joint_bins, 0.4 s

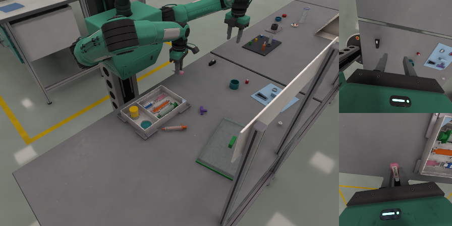R joints 122 3 -101 117 -64 69 -92, 337 88 90, -1 0 -100, 31 -95 0, 21. L joints 105 73 -78 119 108 -111 -40, 439 382 186, 0 0 -100, 100 1 0, 46. Torso joints 458. Base. Camera 1002 -592 749, -52 47 -71, 69 72 -3

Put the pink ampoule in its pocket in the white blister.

115 156 135 148 115 142 38 42 128 128 128 128 128 128 128 106 128 128 128 128
